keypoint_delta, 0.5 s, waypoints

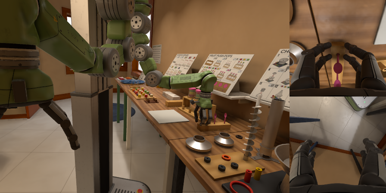R -203 177 269, 0 100 0, 83 0 55, 126, tips 18 -74 147, 18 74 147, -18 74 147, -18 -74 147. L 353 360 900, 0 100 0, -22 0 98, 32, tips 18 24 147, 18 -24 147, -18 -24 147, -18 24 147. Base. Camera 415, 1 24 97, 100 -5 0

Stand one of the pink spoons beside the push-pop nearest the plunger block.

R500500500500500500500500500i500500500m500500500 L500500500504500482496500518t500490500i500510500m500511500r500489500 B500500500
